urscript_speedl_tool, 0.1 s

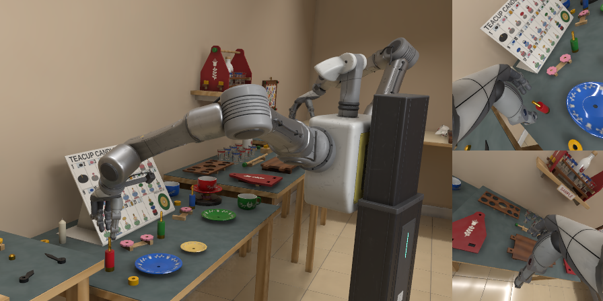R 364 238 2113, 0 100 0, -76 0 65, 104, tips 9 -10 133, 25 112 135, 7 113 135, -11 113 131. L -291 453 1170, 1 100 0, 56 0 -83, 53, tips 13 -16 134, 25 -86 136, 7 -84 135, -11 -44 71. Base. Camera 570, 1 19 98, 100 -5 0

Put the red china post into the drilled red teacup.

speedl(in_tool([0.000, 0.000, 0.000, 0.00, 0.00, 0.00]), a=5) # right
rq_move(0) # right
set_thumb([0.000, 0.000, 0.000]) # right
set_index([0.000, 0.000, 0.000]) # right
set_middle([0.000, 0.000, 0.000]) # right
set_ring([0.000, 0.000, 0.000]) # right
speedl(in_tool([0.002, 0.004, 0.069, 0.00, 0.00, 0.00]), a=5) # left
rq_move(149) # left
set_thumb([-0.001, -0.102, -0.010]) # left
set_index([0.000, 0.038, -0.010]) # left
set_middle([0.000, 0.044, -0.010]) # left
set_ring([0.000, 0.000, -0.011]) # left
set_base([0.000, 0.000, 0.00])
